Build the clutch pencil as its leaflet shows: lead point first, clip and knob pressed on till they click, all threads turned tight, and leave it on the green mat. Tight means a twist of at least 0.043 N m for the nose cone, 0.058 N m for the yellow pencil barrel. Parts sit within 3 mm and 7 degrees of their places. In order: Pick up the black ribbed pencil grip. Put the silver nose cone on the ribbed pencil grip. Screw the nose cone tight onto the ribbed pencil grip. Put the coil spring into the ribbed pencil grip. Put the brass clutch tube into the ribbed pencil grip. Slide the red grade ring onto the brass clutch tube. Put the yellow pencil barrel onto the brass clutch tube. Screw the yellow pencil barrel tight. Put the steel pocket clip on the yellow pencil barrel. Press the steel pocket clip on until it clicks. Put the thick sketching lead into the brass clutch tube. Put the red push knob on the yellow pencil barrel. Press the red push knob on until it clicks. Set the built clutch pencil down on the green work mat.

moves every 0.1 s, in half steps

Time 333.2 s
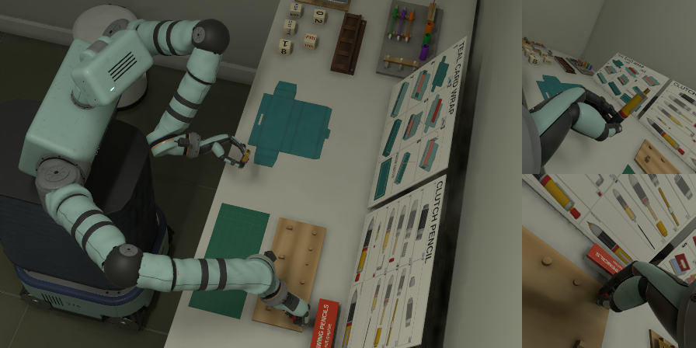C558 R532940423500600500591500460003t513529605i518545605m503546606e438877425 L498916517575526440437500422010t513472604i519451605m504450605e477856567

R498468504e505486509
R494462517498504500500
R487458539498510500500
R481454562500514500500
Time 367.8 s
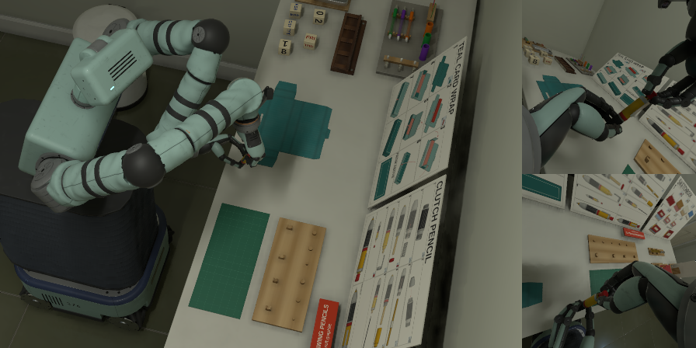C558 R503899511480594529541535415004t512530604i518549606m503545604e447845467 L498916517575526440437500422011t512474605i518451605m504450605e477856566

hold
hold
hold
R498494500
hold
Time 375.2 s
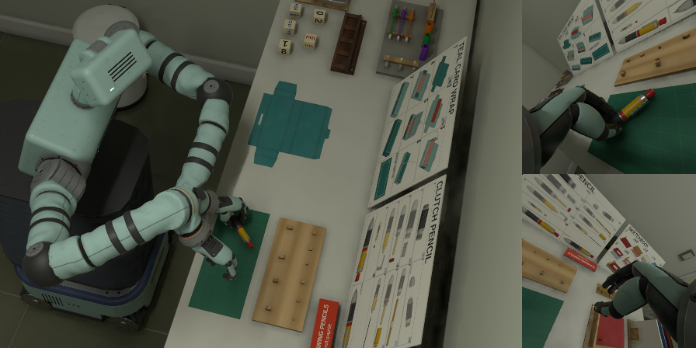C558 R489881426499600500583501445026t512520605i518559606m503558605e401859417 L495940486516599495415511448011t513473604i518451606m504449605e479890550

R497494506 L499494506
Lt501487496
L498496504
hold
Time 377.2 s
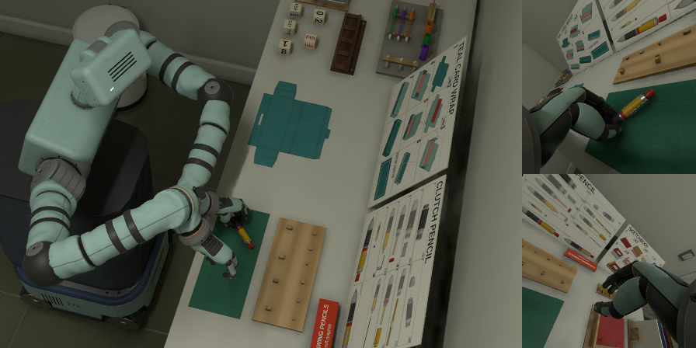C558 R489881427499600500583501445026t512520605i518559606m503558605e401859417 L496942487516599495415511448014t513474604i518448606m504448605e480892550

Lt500504500i500498500m500497500
Lt500511500i500490499m500492500
Lt500513500
Lt499513500
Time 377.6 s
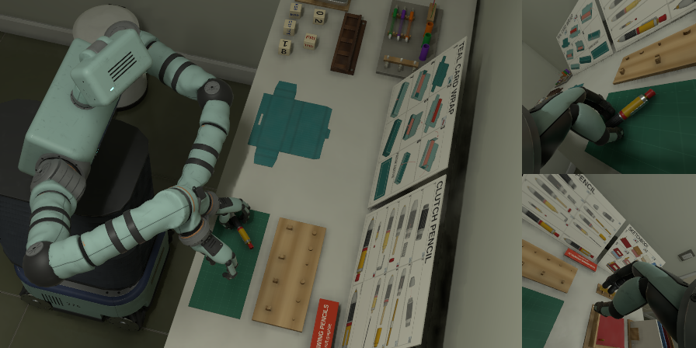C558 R489881427499600500583501445026t512520605i518559606m503558605e401859417 L496942487516599495415511448028t513481604i518440605m504440605e480892550

Lt499511500i500497500m499497500
hold
Lt499508501
hold
Lt500506501
hold
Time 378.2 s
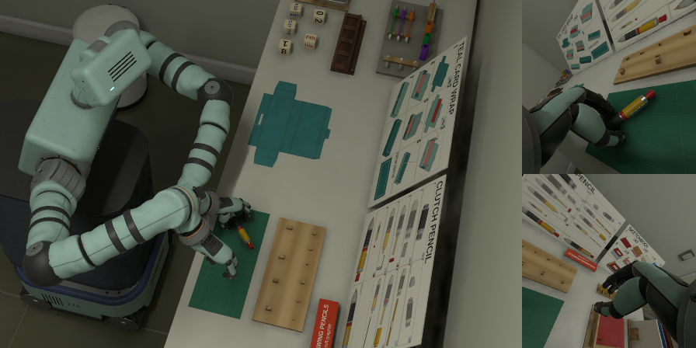C558 R489881427499600500583501445026t512520605i518559606m503558605e401859417 L496942487516599494415511448034t513485604i518438605m503438605e480892550

Lt500505501
L498494502
L498488502
L498476502500500500500t500501501
L498462504t500495500
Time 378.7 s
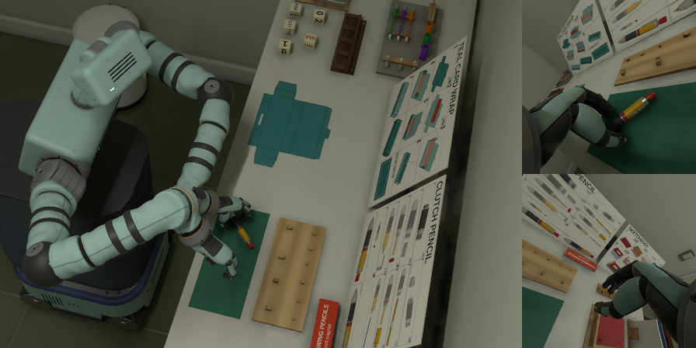C558 R489881427499600500583501445026t512520605i518559606m503558605e401859417 L496941487516599495415511448039t513490605i518438605m503438605e480890550

L497450512t500494500
L495440522t500495499
L495438526
L497442526
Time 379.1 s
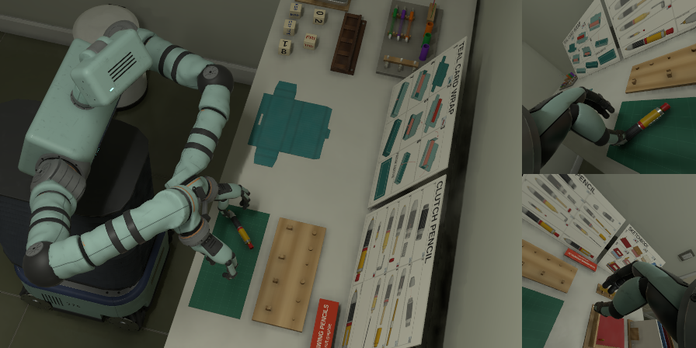C558 R489881427499600500583501445026t512520605i518559606m503558605e401859417 L495928490516599494415511448033t513484605i518438605m503438605e480880553

L495452522
L496468516
L497482510
L499490506
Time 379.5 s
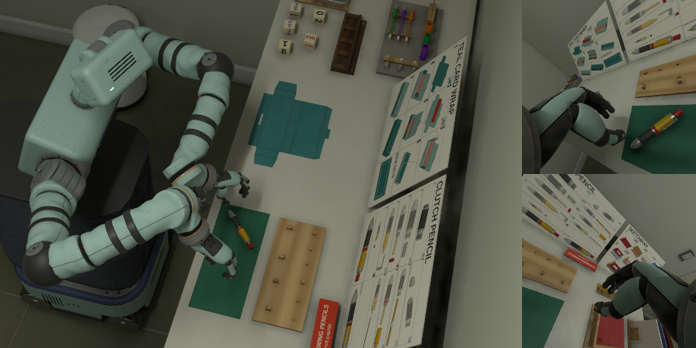C558 R489881427499600500583501445026t512520605i518559606m503558605e401859417 L495921493516599494415511448033t513483604i518438605m503438605e480873556

hold
hold
hold
hold
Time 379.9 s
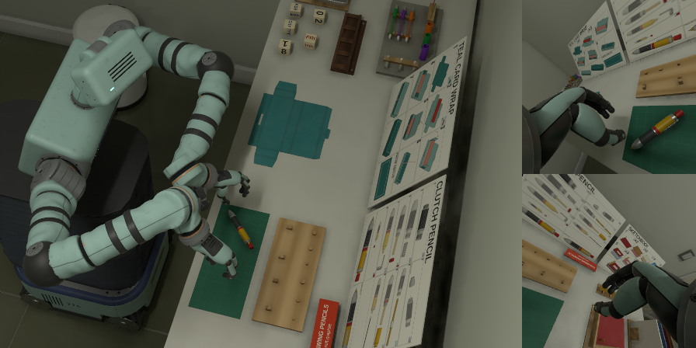C558 R489881427499600500583501445026t512520605i518559606m503558605e401859417 L495921494516599495415511448033t513483604i518438605m503438605e480873557

hold
hold
hold
hold
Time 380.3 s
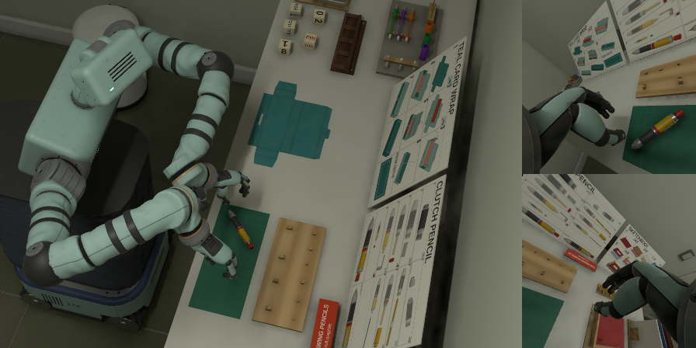C558 R489881427499600500583501445026t512520605i518559606m503558605e401859417 L495921494516599495415511448033t513483604i518438605m503438605e480873556

done
